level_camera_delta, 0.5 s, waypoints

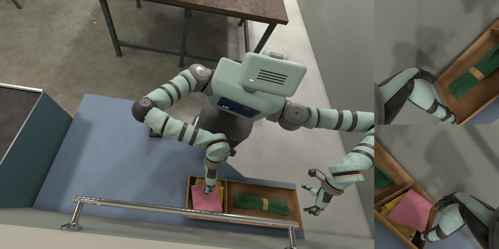R 171 725 93, 0 100 0, -12 0 -99, 59, tips 13 3 105, 18 75 106, 3 75 105. L 581 709 27, 0 99 15, 5 -15 99, 78, tips 13 6 104, 18 -85 105, 4 -84 105. Base. Camera 875, 10 90 43, 99 -11 0

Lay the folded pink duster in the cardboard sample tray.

R483485569501500500517t500490500i500509500m500509500 L572495516505494499502t500501500i500499500m500499500 B500500500
